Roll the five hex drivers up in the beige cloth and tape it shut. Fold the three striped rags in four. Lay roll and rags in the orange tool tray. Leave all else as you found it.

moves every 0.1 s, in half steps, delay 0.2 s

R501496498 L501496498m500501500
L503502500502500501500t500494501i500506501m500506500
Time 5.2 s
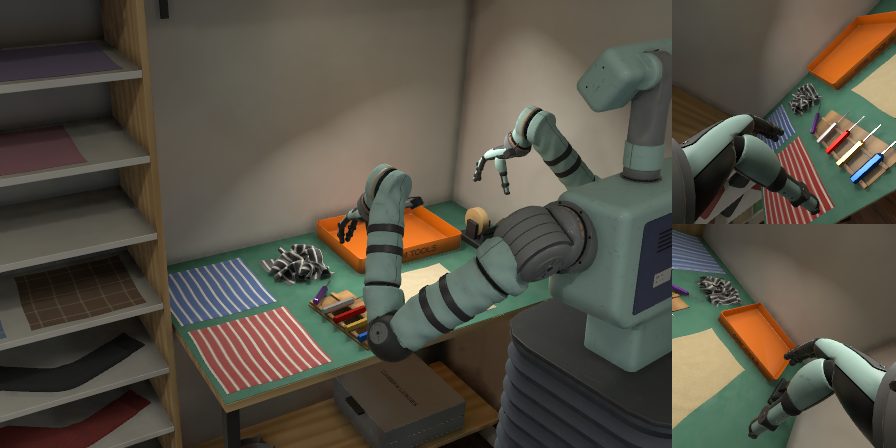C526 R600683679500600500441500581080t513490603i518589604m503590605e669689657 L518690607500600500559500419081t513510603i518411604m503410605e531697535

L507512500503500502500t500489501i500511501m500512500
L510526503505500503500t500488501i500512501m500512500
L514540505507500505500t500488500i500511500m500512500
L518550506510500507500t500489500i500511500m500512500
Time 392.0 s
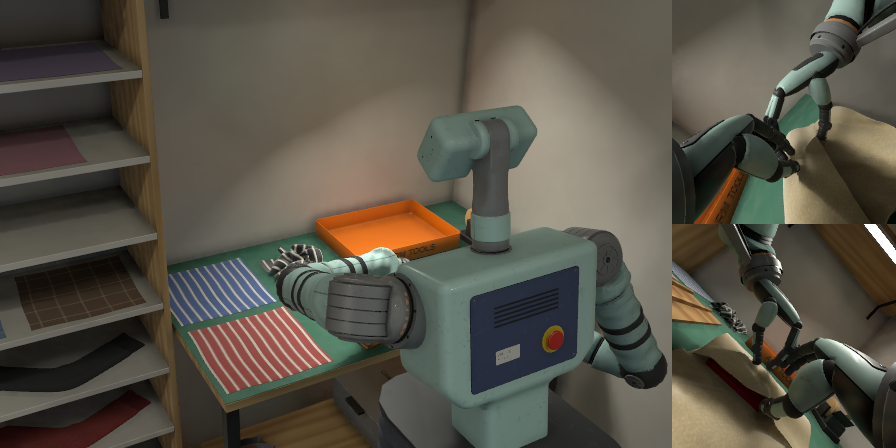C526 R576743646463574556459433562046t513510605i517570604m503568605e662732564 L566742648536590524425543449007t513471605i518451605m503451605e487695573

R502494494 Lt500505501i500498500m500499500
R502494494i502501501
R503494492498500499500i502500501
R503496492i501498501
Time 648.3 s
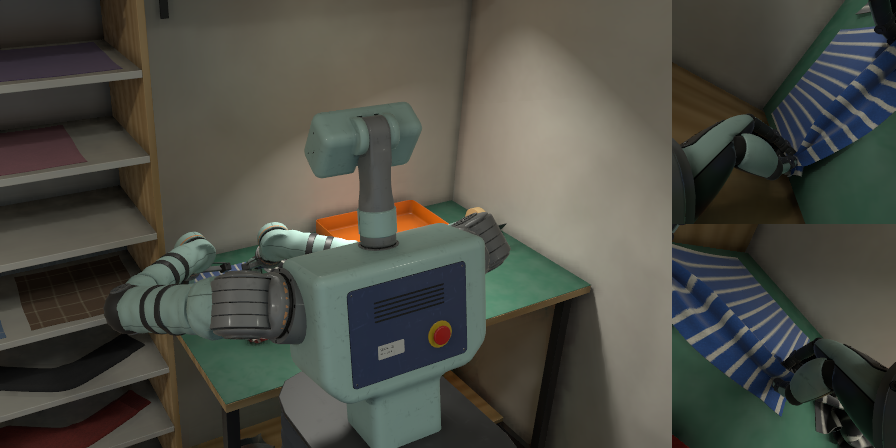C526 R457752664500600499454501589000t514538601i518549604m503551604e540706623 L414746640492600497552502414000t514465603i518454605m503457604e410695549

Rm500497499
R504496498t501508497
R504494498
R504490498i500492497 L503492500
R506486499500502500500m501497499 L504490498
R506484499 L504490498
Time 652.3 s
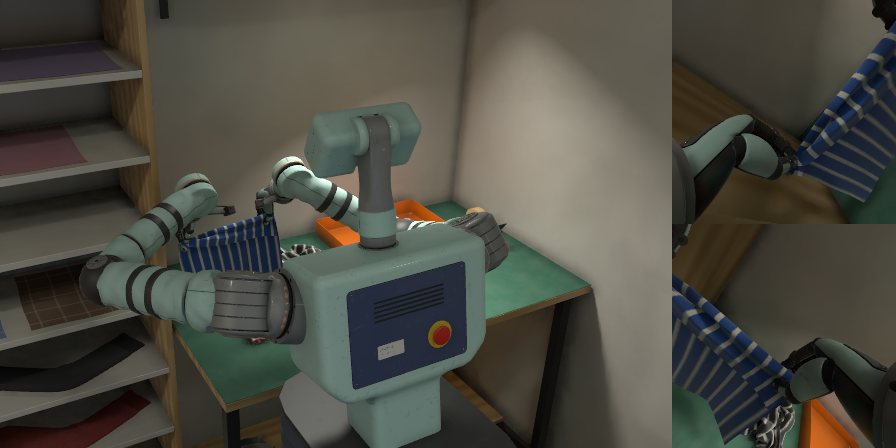C526 R464702661493599514452484587000t514538602i518549605m504550604e544697631 L420702637490599513548516414000t514465603i518454605m503457604e402677545

R527466475502500501500 L526464474503502500500
R534476470 L532476469
R538486463 L537486462
R541492460 L541492460
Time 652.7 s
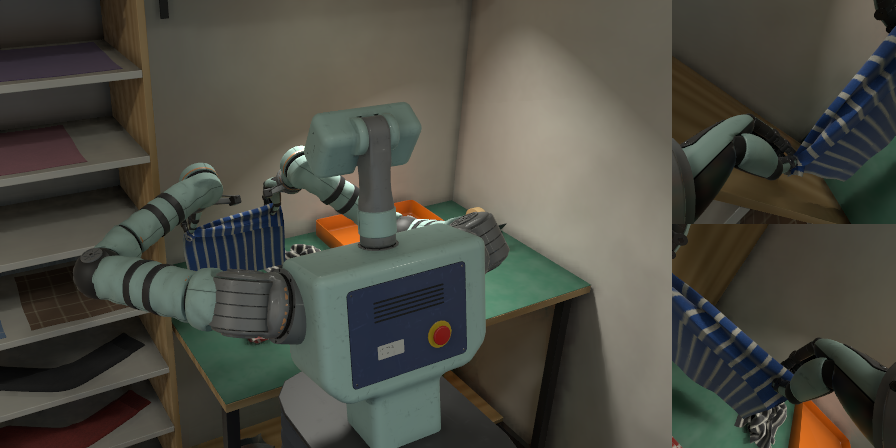C526 R469694657492598516452482586000t514538602i518549605m504550604e545696632 L425694632491598515547518414000t514465603i518454605m503457604e401673544

R542494458 L543492460
R542494458e517512500 L542492458498500499500
R542494458e533488516 L542494458
R541494460e542470527 L541496460
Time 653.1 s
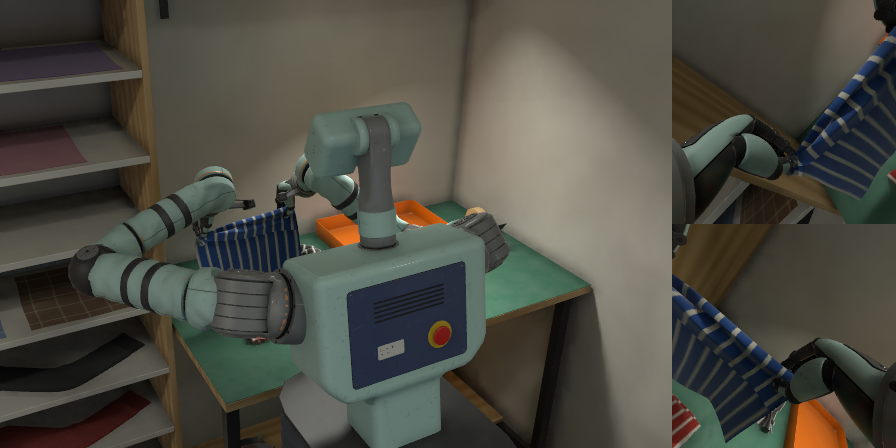C526 R478692647491598516452482586000t514538602i518549605m504550604e549701631 L434692622491598516547518414000t514465603i518454605m503457604e399669541

R538496463e544458531 L538494463
R531496470e536460525 L530494472
R521496481e524470517 L518496481
R510498490 L510498490
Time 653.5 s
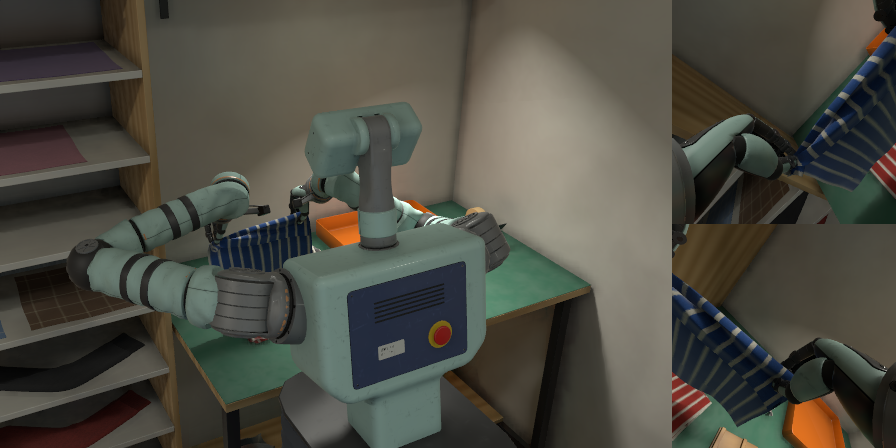C526 R486692639491598516453481586000t514538602i518549605m504550604e558693637 L442691615491598515547518414000t514465603i518454605m503457604e399666541

R503498495
L501496498
hold
hold
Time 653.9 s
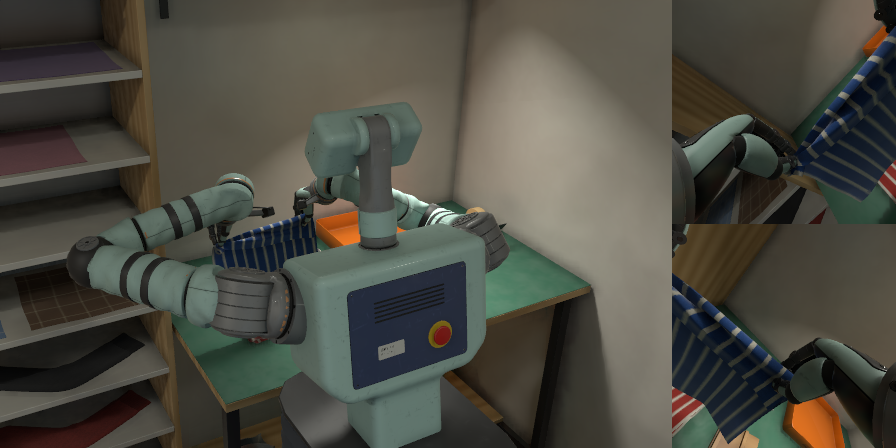C526 R487692638492598516452482586000t514538602i518549605m504550604e560691638 L443692614491598515547517414000t514465603i518454605m503457604e399666542

B495502500
B484507500
B471514500
B460519500
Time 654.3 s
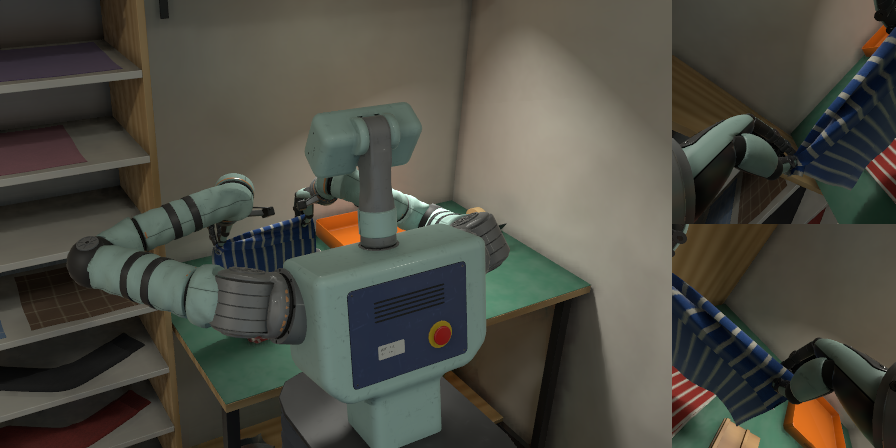C526 R487693637492599515453483586000t514538602i518549605m504550604e560690635 L443692612491599514547517414000t514465603i518454605m503457604e400666538

B452522500
B448524500
B447525500
B450524500
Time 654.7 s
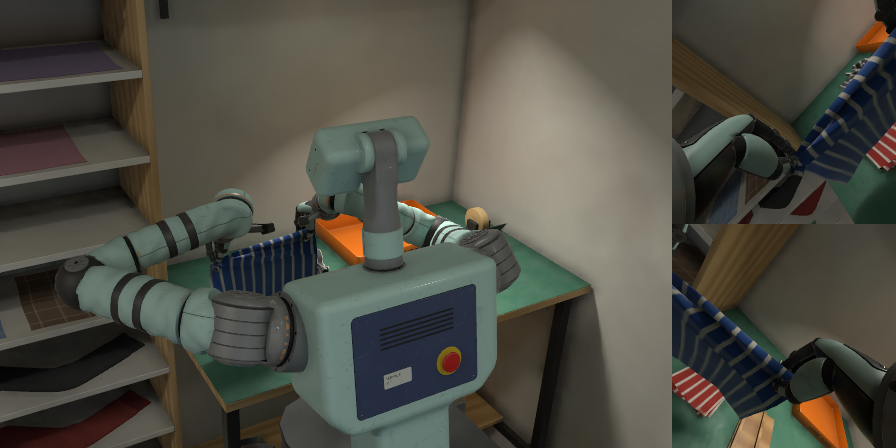C526 R489691612492598516452482586000t514538602i518549605m504550604e562690613 L445691588491598515547518414000t514465603i518454605m503457604e401665516

B456521500
B465516500
B477510500
B490505500
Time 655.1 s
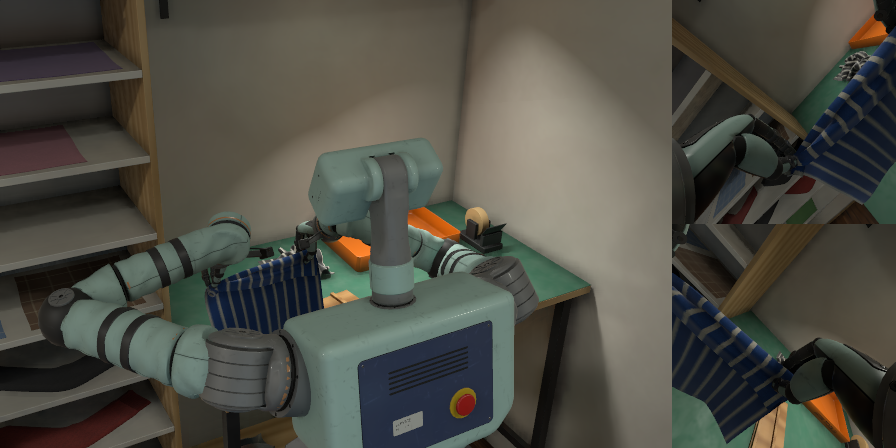C526 R490691590492598516452482586000t514538602i518549605m504550604e563691591 L446691566491598515547518414000t514465603i518454605m503457604e403666495

hold
hold
hold
hold
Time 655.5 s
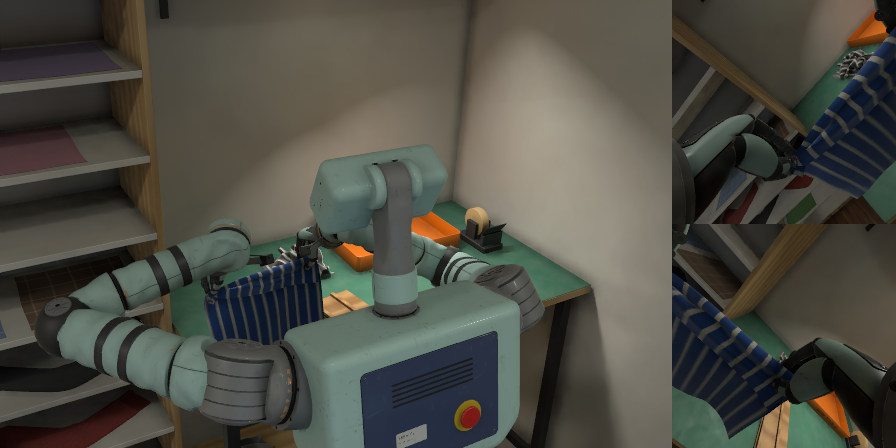C526 R490692590492599515453483586000t514538602i518549605m504550604e563691588 L446692565491599515547517414000t514465603i518454605m503457604e403666492

hold
hold
hold
hold
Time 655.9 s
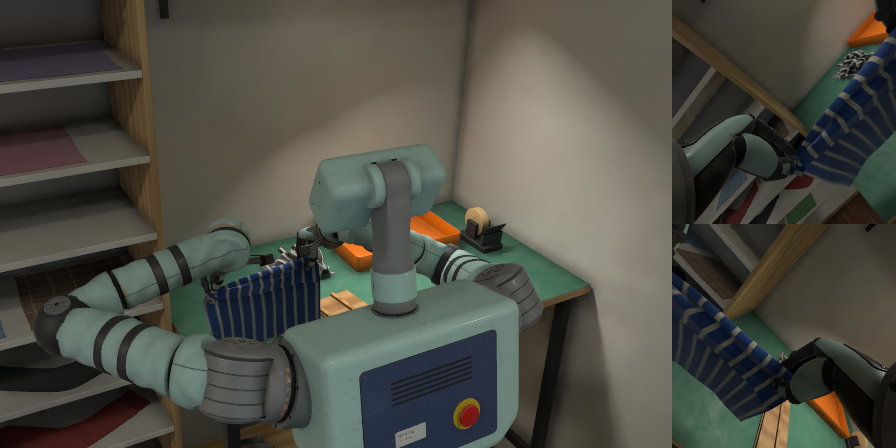C526 R491692588492598516452482586000t514538602i518549605m504550604e563690588 L446691564491598515547517414000t514465603i518454605m503457604e403666492

hold
hold
hold
hold
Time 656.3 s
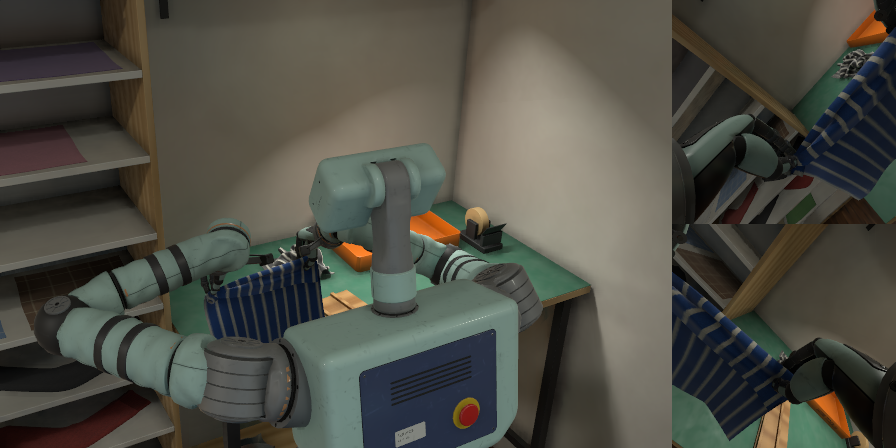C526 R491692589492598515452483586000t514538602i518549605m504550604e563691588 L446692564491599515547517414000t514465603i518454605m503457604e403666492

hold
hold
hold
hold
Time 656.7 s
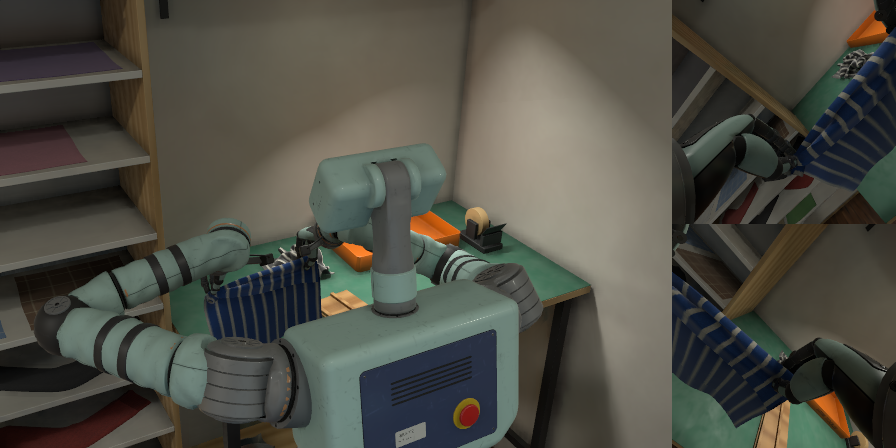C526 R491692589492598515452483586000t514538602i518549605m504550604e563691588 L446691564491598515547517414000t514465603i518454605m503457604e403666492

hold
hold
hold
hold
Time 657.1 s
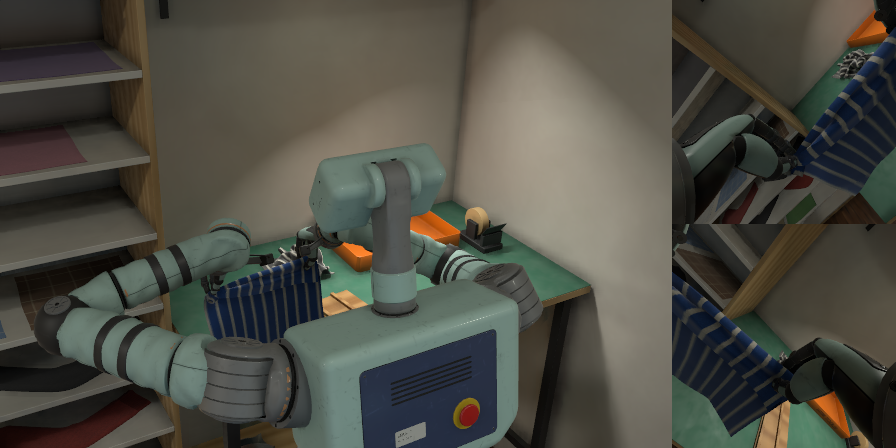C526 R491692589492598515452483586000t514538602i518549605m504550604e563691588 L446691564491598515547517414000t514465603i518454605m503457604e403666492

hold
hold
hold
hold
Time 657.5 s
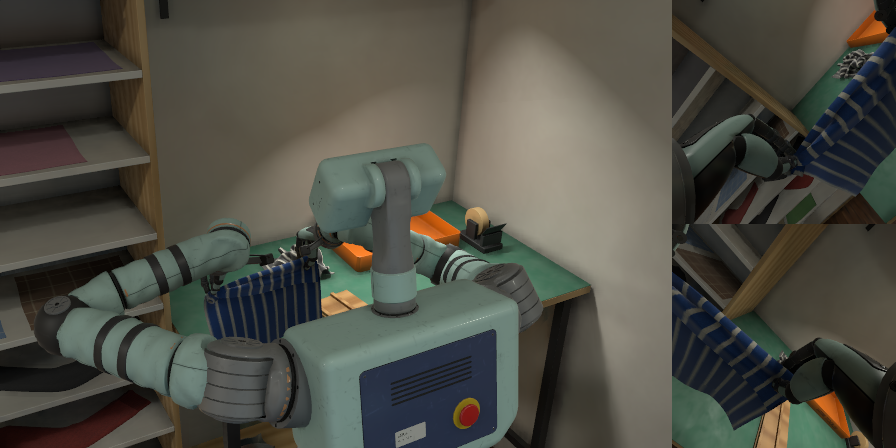C526 R491692589492598515452483586000t514538602i518549605m504550604e563691588 L446691564491598515547517414000t514465603i518454605m503457604e403666492

hold
hold
hold
hold
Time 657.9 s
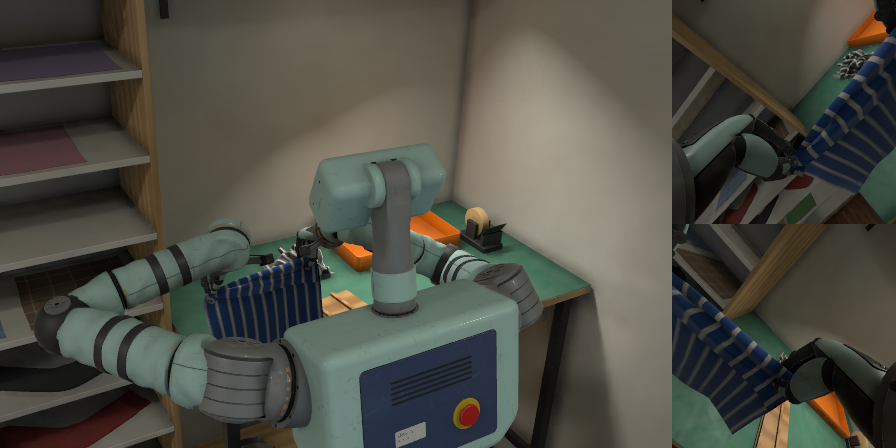C526 R491692589492598515452483586000t514538602i518549605m504550604e563691588 L446691564491598515547517414000t514465603i518454605m503457604e403666492

hold
hold
hold
hold
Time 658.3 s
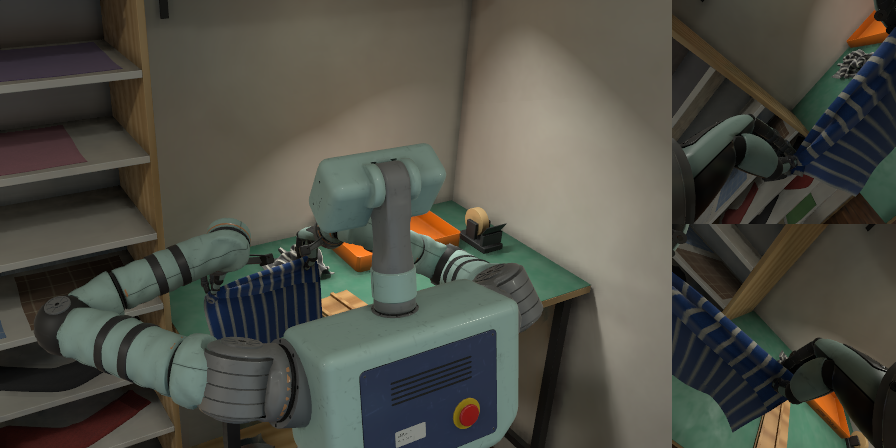C526 R491692589492598515452483586000t514538602i518549605m504550604e563691588 L446691564491598515547517414000t514465603i518454605m503457604e403666492

hold
hold
hold
hold
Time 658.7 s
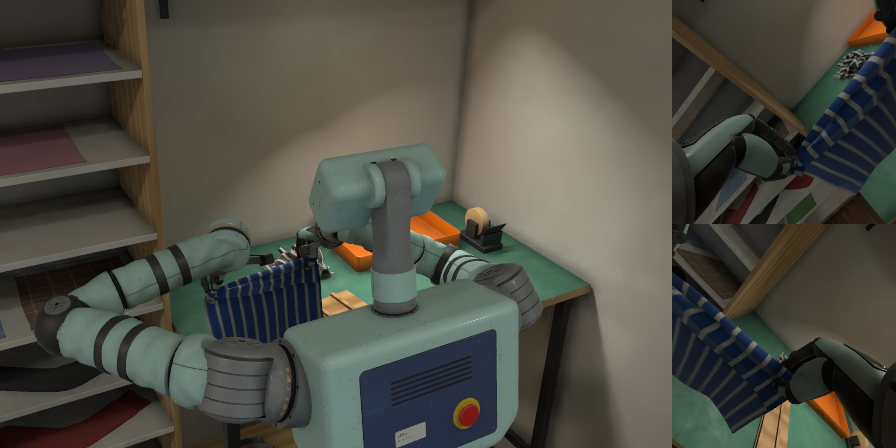C526 R491692589492598515452483586000t514538602i518549605m504550604e563691588 L446691564491598515547517414000t514465603i518454605m503457604e403666492

hold
R504502491 L503500492
R506508485e508496503 L506506485
R509514477e515486506 L509512477
R512522469e519482508 L512516472
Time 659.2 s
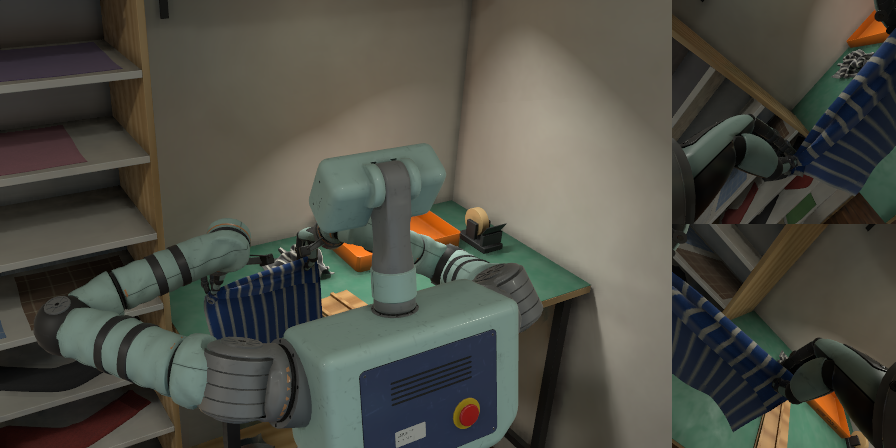C526 R491692588492598515453483586000t514538602i518549605m504550604e564691588 L446692564491598515547517414000t514465603i518454605m503457604e403666492

R514526466e517482507 L514518466
R514528466e514482508 L514520463
R513526465e510480507 L511520466
R511528466e507484505 L512522469
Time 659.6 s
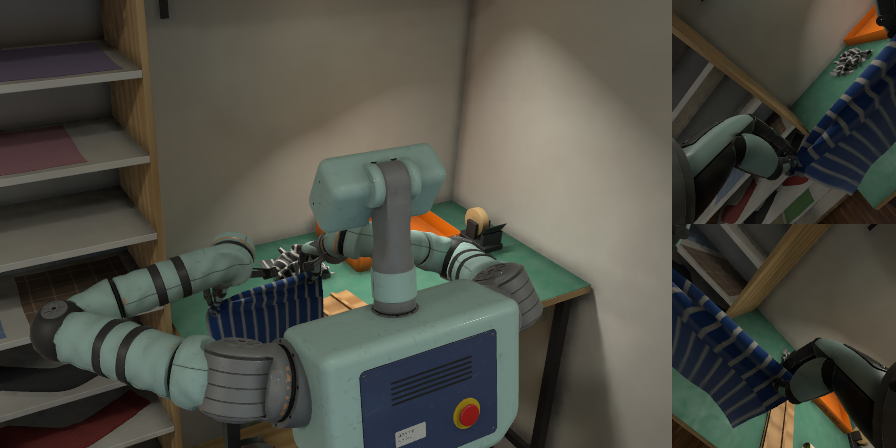C526 R493698582492598516453482586000t514538602i518549605m504550604e567686590 L449696558491598515547518414000t514465603i518454605m503457604e402667490

R509528477e507490505 L510524475
R506528485e504504501 L506524485
R504528491e506524495 L503526492
R503526495e507532493 L503528495
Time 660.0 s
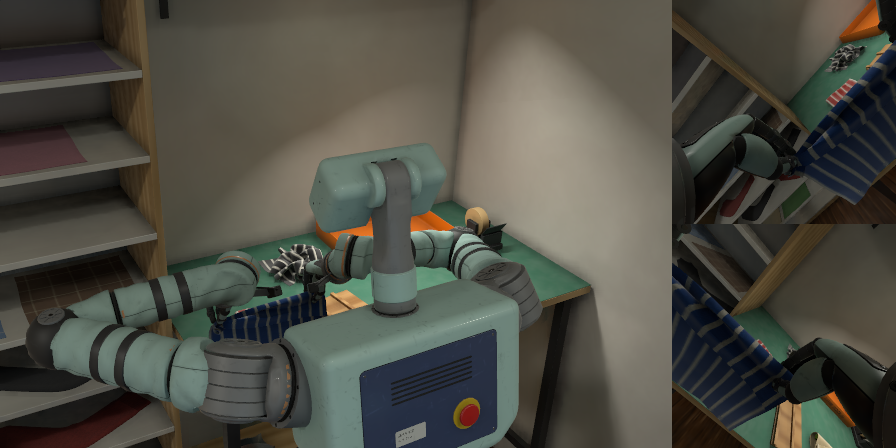C526 R495706576492598516453482586000t514538602i518549605m504550604e569682592 L451702551491598515547518414000t514465603i518454605m503457604e401670487

R503526495 L505526496
R502526497 L501526498
R499524504 L498524503
R496522509 L497520508
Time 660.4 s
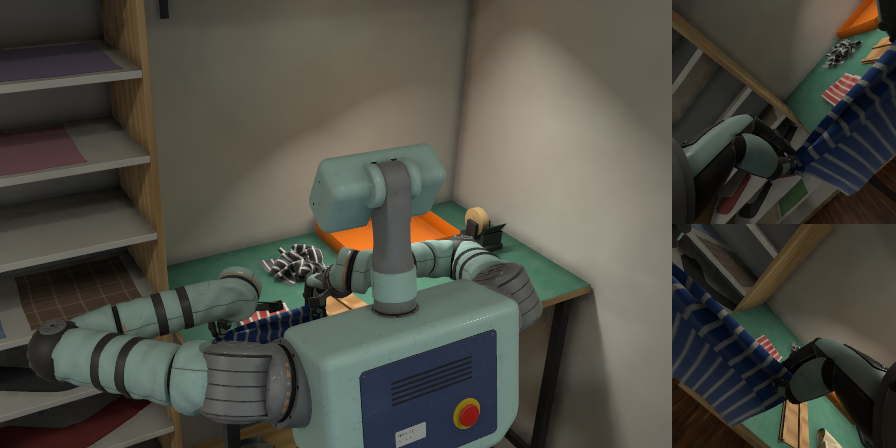C526 R495712575492598515452483586000t514538602i518549605m504550604e570688590 L451709551491598515547517414000t514465603i518454605m503457604e401675486

R492514514 L491514516
R489510522 L488510524
R487508525 L486510527
R487508525 L486508527
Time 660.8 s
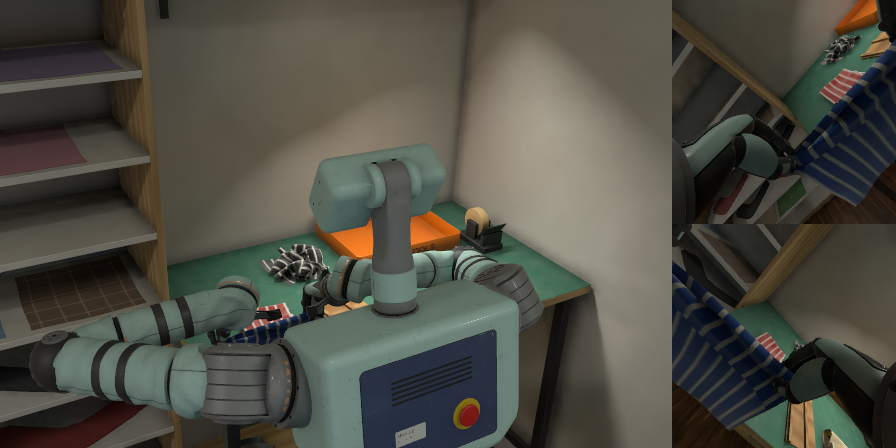C526 R494717578492599515452483586000t514538602i518549605m504550604e572692589 L449713554491599515547517414000t514465603i518454605m503457604e402679486

R486506527e503520492 L486506527503500500500
R486506527e503520492 L486508527
R487508525 L486508527
R487508525 L486508527500500500500
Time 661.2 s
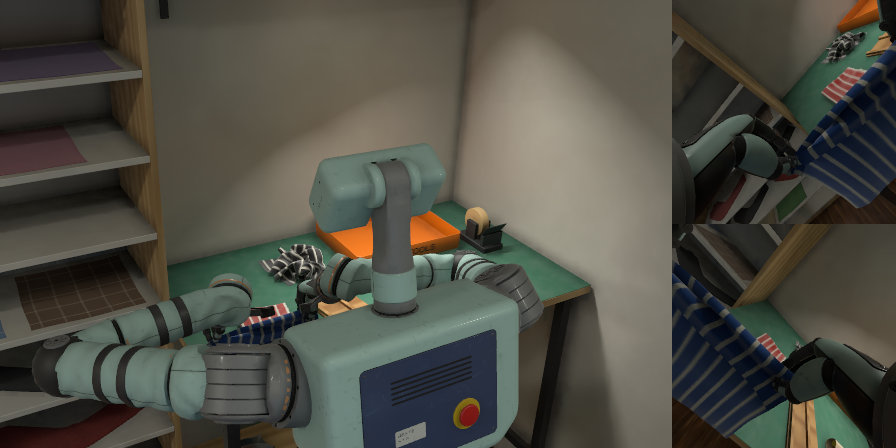C526 R490719584492599515452483586000t514538602i518549605m504550604e572695587 L446716560492598515547517414000t514465603i518454605m503457604e402681486

R487510525 L487510525
R487512525 L485512524
R488512524 L485514524
R489514522 L488516524
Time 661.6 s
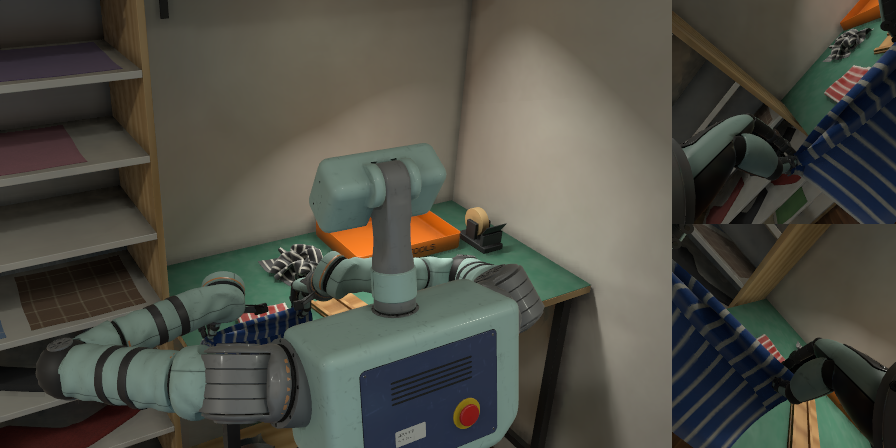C526 R487722591492599515452483586000t514538602i518549605m504550604e572696587 L442719567492599515548517414000t514465603i518454605m503457604e403683488

R489516522 L488516524
R488516524 L488516524
R487516522 L488516524
R488516521 L487516522
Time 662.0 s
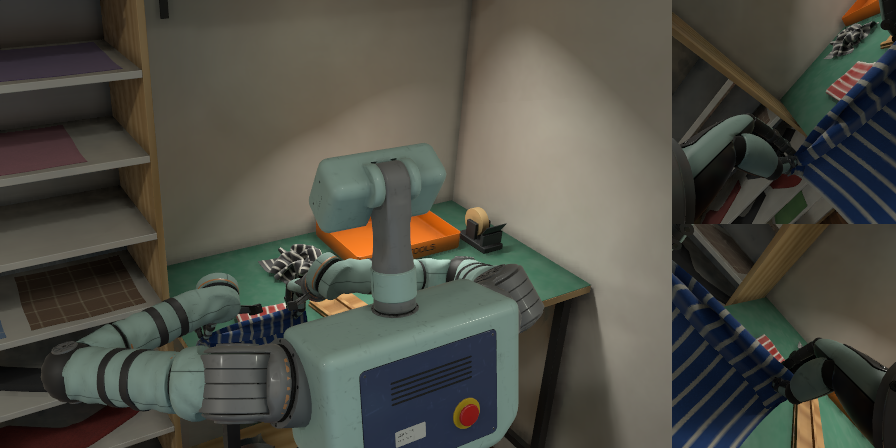C526 R484726596492599515453483586000t514538602i518549605m504550604e571697587 L439723572492599515548517414000t514465603i518454605m503457604e405686489

R491514520 L487516522
R491514520499500502500 L489516522500500500500
R492514519497500500500 L492514519498500499500
R493514517498500499500 L491514516498500499500
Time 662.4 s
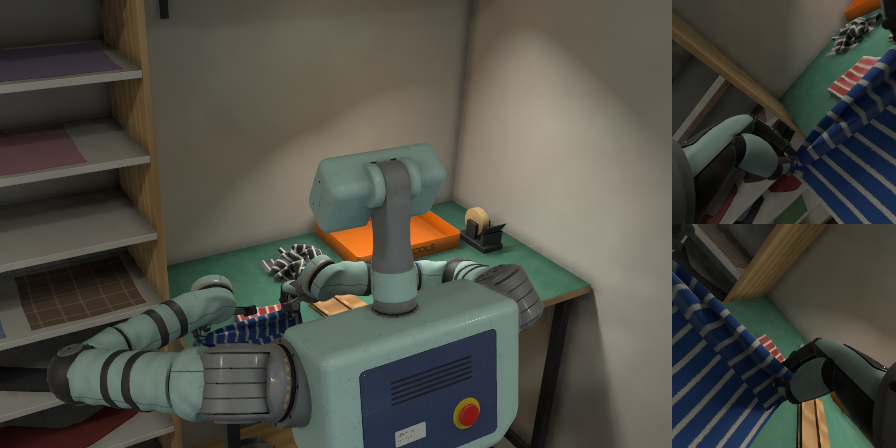C526 R481730601492599515452483586000t514538602i518549605m504550604e570697586 L436727577492599515548517414000t513465603i518454605m503457604e406687490

R492512514498500499500 L491514516498500499500
R491512513497500498500 L491514516497500498500
R492512514497500498500 L491514516
R494512515496500499500 L491514516498500499500
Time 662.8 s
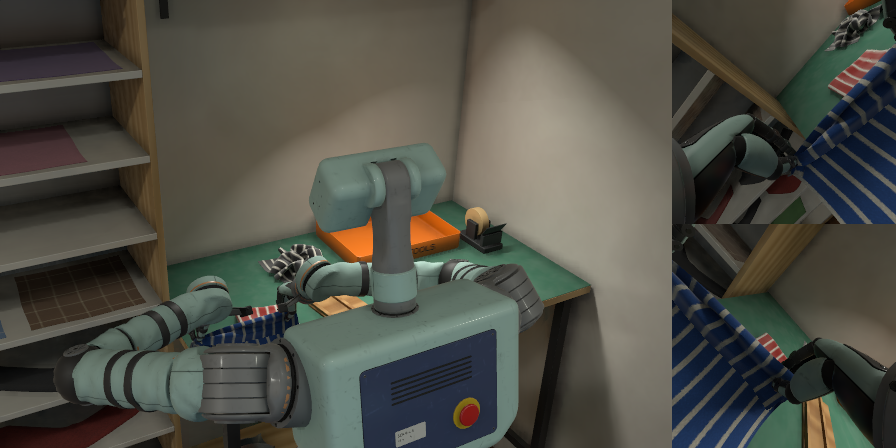C526 R479734605493599513452485587000t514538602i518549605m504550604e568698586 L434732582493599513548514413000t513465603i518454605m503457604e408689493

R494512515 L492514514497500498500
R492512514498500499500 L492514514497500498500
R492512514497500498500 L491512516498500499500
R494512513 L492512514498500499500
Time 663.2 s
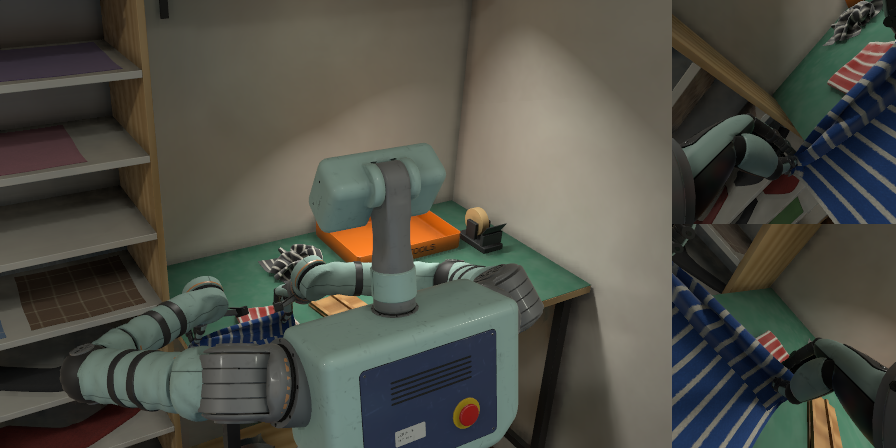C526 R477738609494599510452488587000t514538602i518549605m504550604e566698586 L432736586495599510548511413000t513465603i518454605m503457604e409690495

R496508509498500499500 L496508509498500499500
R498504506 L497504505
L499500502500500500500
R501498498
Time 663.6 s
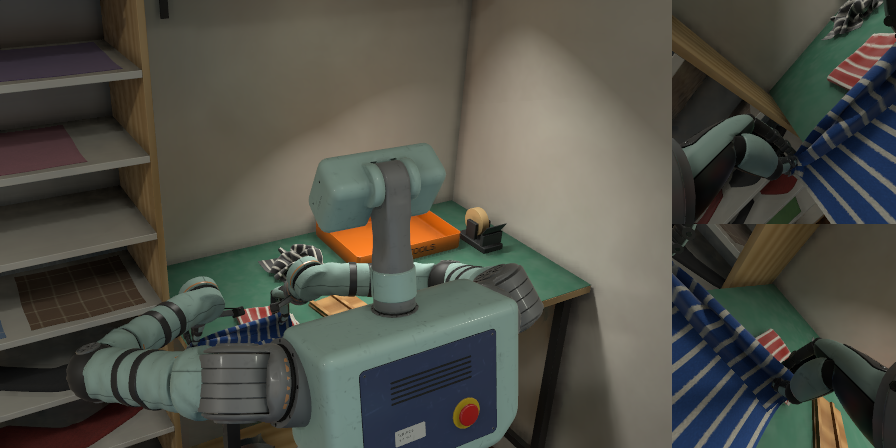C526 R475741612496600508452491587000t514538602i518549605m504550604e564698585 L430739589496600508548509413000t513465603i518454605m503457604e411691497

hold
hold
R502498497497500500500 L502498497497500500500
R505502496496500499500 L505502496496500499500
R507506497495498497500 L509506494497500498500e503496507
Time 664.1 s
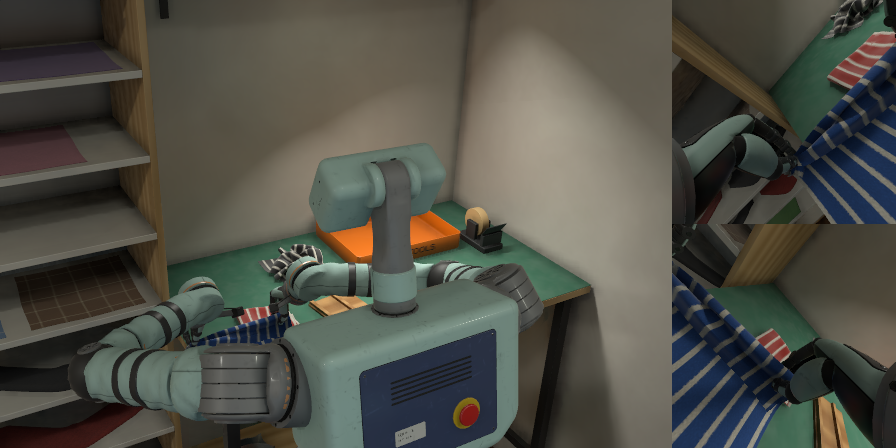C526 R475741612496600508452491587000t514538602i518549605m504550604e564698585 L430739589496600508548509413000t513465603i518454605m503457604e411691497

R508508496495498497500 L511508491495500497500
R509506494494500498500e502496504 L513510489492500497500
R511506491494500498500 L514510488494500498500
R513506489497500498500 L514508483497500498500
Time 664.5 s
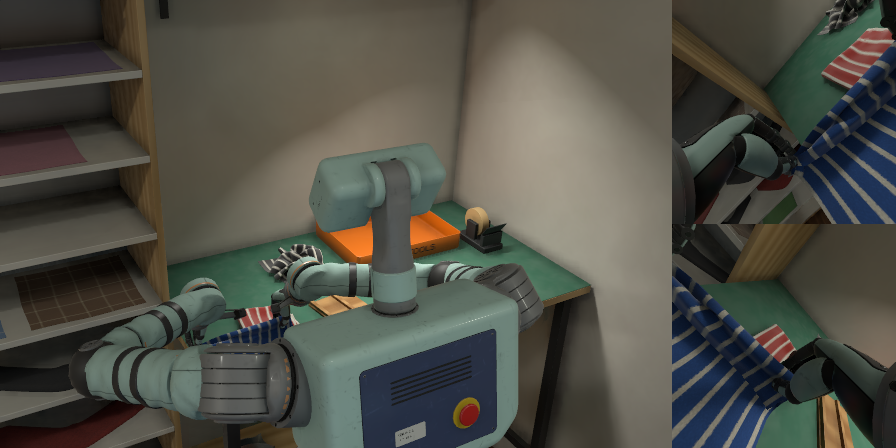C526 R477743611498600503451496587000t514538602i518549605m504550604e564698586 L432742587498600503548504413000t513465603i518454605m503457604e411691498

R513504485 L515504479
R516502482498500499500 L517502476
R516500482 L517502476
R514500483 L517504476
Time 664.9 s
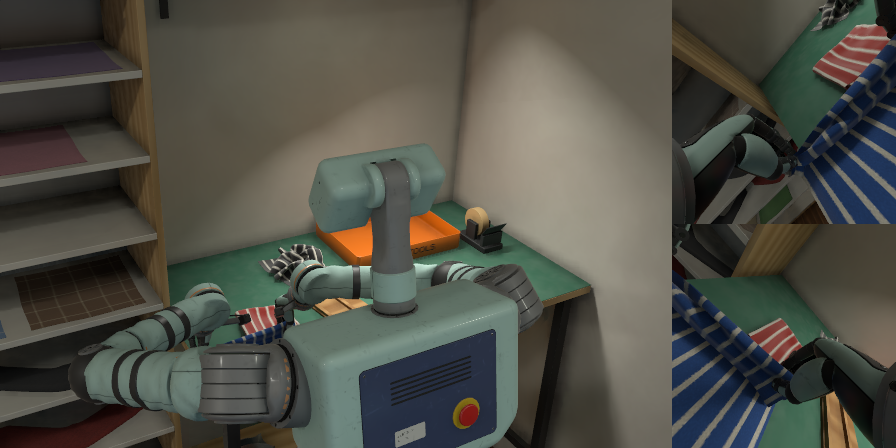C526 R479745608499600501451499587000t514538602i518549605m504550604e567699586 L435744583499600502548502412000t513465603i518454605m503457604e411692496

R514502480 L517504476
R514502480 L516502474
R516500482 L516502474
R513500482 L516504477
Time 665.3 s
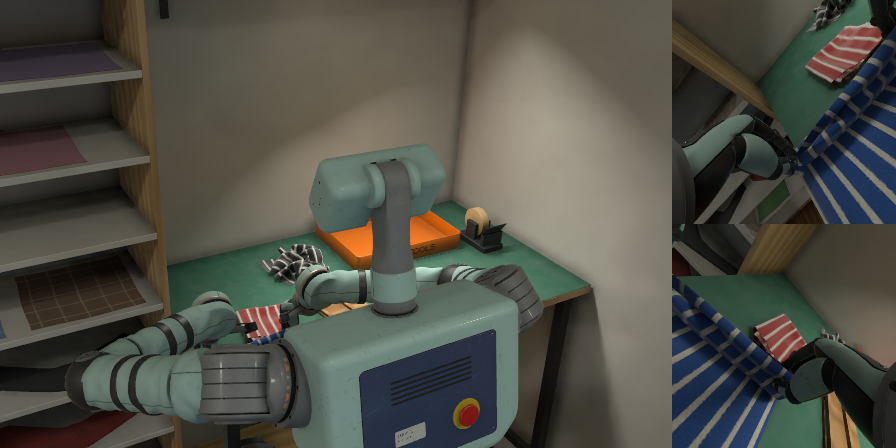C526 R482746604499600501451499587000t514538602i518549605m504550604e570700585 L439745578499600502548502413000t513465603i518454605m503457604e410694494

R513502482 L515502479
R511500488 L513502482
R507498493 L509500487
R503498495 L505498493
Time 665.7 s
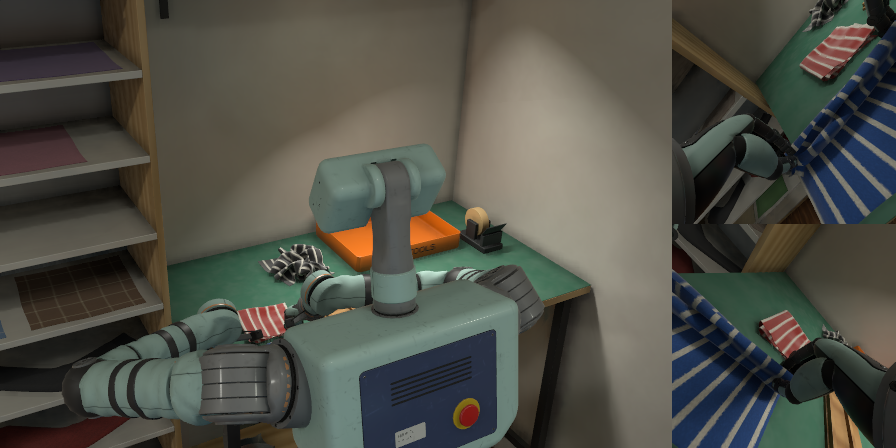C526 R485747601499600501451499587000t514538602i518549605m504550604e572701585 L442746574499600502548502413000t513465603i518454605m503457604e409695492

hold
L501498498
R503496500
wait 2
R505496493 L503496495
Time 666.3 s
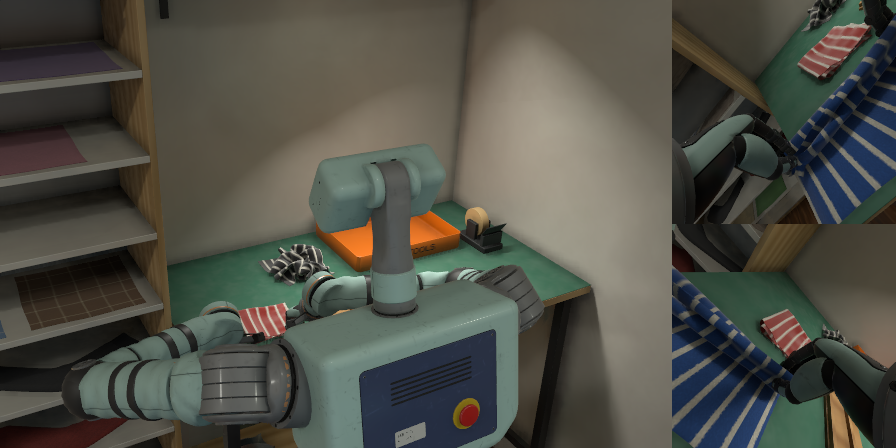C526 R485747600499600501451499587000t514538602i518549605m504550604e572701585 L442746573499600502548502412000t513465603i518454605m503457604e409696492

R508496489 L506496492
R512496484 L508496486
R513496478 L510498483
R516496474 L512498479
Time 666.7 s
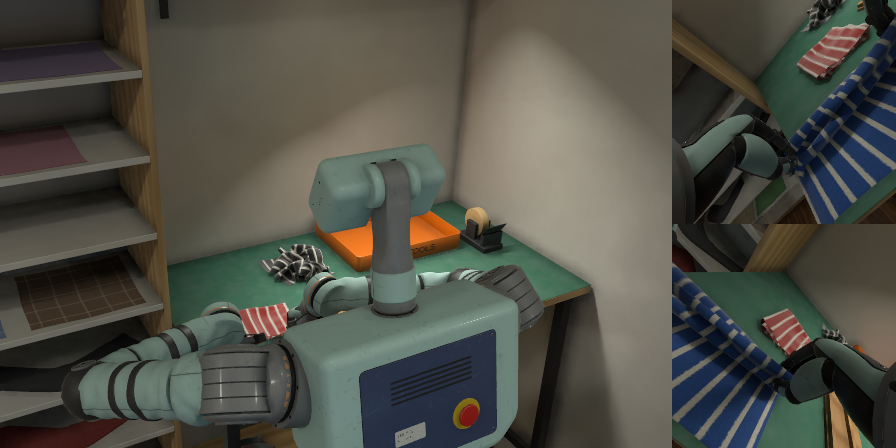C526 R486747598499600501451499587000t514538602i518549605m504550604e573702585 L443746572499600502548502413000t513465603i518454605m503457604e409696491

R517496473500502500500 L512496479
R517496473e511500498 L512496479
R517498476 L512498479498500499500
R517498476 L512498479
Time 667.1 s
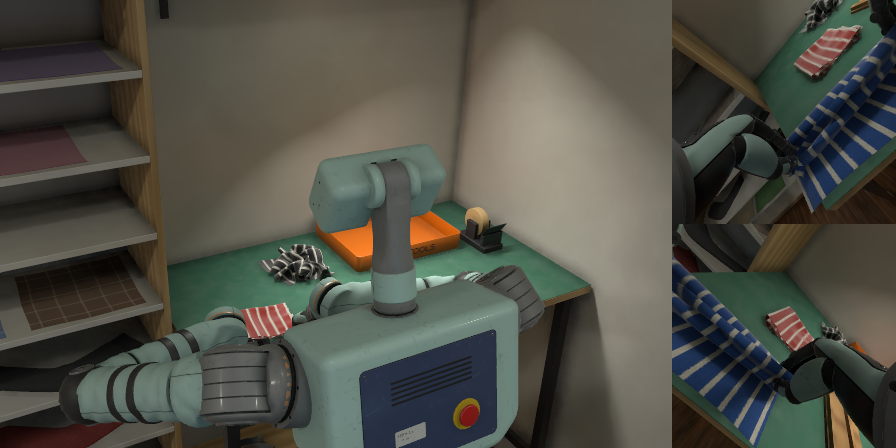C526 R490746593499600501452498588000t514538602i518549605m504550604e576703584 L446746567499600502548502413000t513465603i518454605m503457604e409697489

R515498476498500499500 L512500479496500499500
R513498478495500497500 L511500481494500498500e498494503
R514500480493500495500 L512500484493500495500
R513500482492500497500 L512500484493500495500
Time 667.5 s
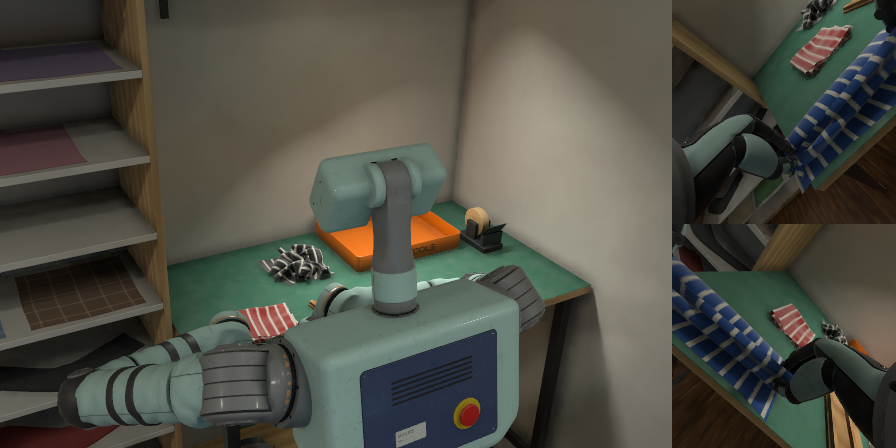C526 R493747588500600500452500588000t514538602i518549605m504550604e578704583 L448747563500600499548499412000t513465603i518454605m503457604e408696488

R511500481492500497500 L510500483492500497500
R511500481493500495500 L510500483492500497500
R509500484493500495500 L509500484492500497500
R508502489493500495500 L506502487495500497500
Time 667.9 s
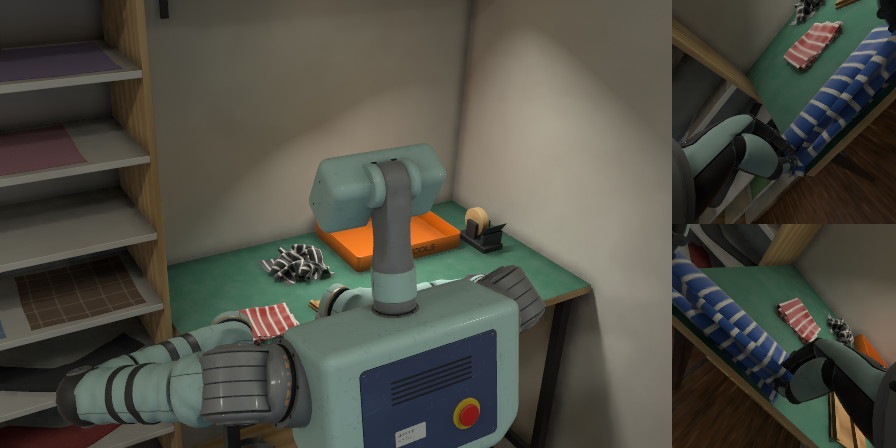C526 R495747584503600494452506587000t514538602i518549605m504550604e579704583 L451747560503600494548493413000t513465603i518455605m503457604e408696488

R505504493 L505502493497500498500
R501504498498500499500 L501502498
R499504502 L498504503
R499504504 L497504505
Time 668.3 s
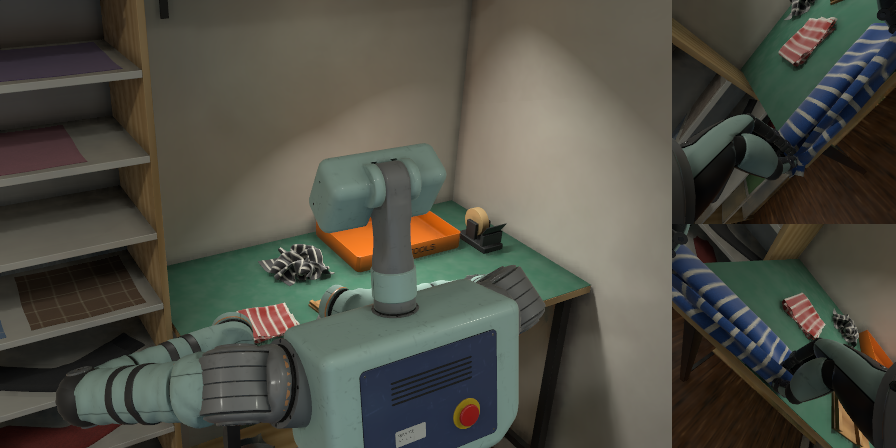C526 R496749582505599491452510587000t514538602i518549605m504550604e579705583 L452749558505599491548490413000t513465603i518455605m503457604e408696488

R499504504 L498504503
R498502503 L499504504
R498502503 L499504504
R500502503 L498502503
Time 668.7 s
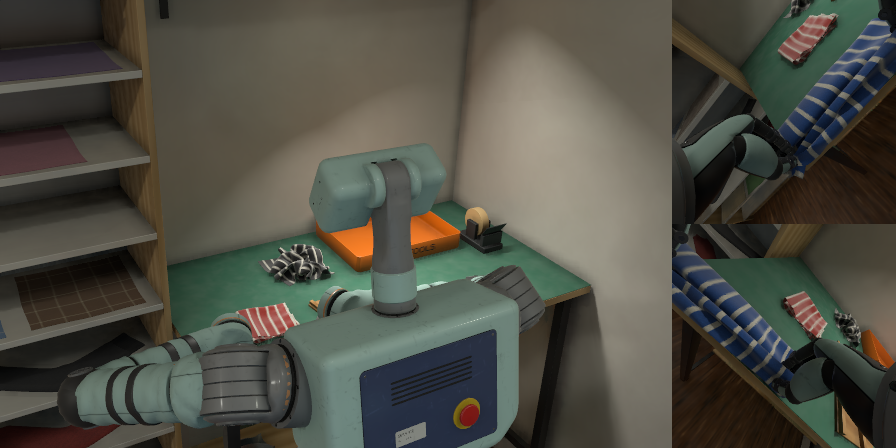C526 R496750583505599491452510587000t514538602i518549605m504550604e578705583 L451750560505599491548490413000t513465603i518455605m503457604e409697488

R502500501 L499502502
R500498500
R500498500
hold
